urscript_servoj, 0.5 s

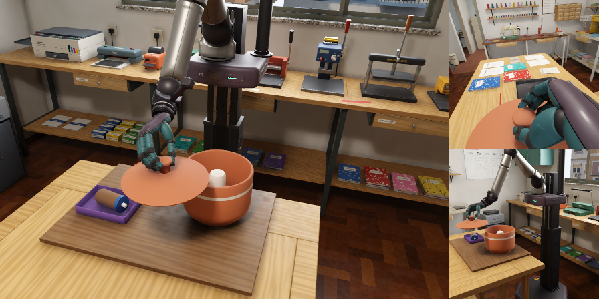R joints -5 51 -10 106 -18 -43 65, 670 49 272, 47 53 -71, 86 -47 21, 23, tips 14 30 124, 21 70 125, 4 66 125, -13 62 122, -28 64 109. Torso joints 926. Base. Camera 1334 357 717, -85 -21 -49, -26 97 4
servoj([-0.0945, 0.8839, -0.1688, 1.8509, -0.3093, -0.7477, 1.1269])
rq_move(195)
set_thumb([0.014, 0.030, 0.124])
set_index([0.021, 0.070, 0.125])
set_middle([0.004, 0.066, 0.125])
set_ring([-0.013, 0.062, 0.122])
set_little([-0.028, 0.064, 0.109])
set_torso([0.926])
set_base([0.000, 0.000, 0.0000])

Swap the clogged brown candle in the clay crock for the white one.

servoj([-0.6046, 0.7862, -0.1937, 2.2040, 0.6829, -0.9099, 0.8529])
rq_move(235)
set_thumb([0.019, 0.058, 0.112])
set_index([0.020, 0.052, 0.120])
set_middle([0.005, 0.055, 0.121])
set_base([0.000, 0.000, -0.0001])
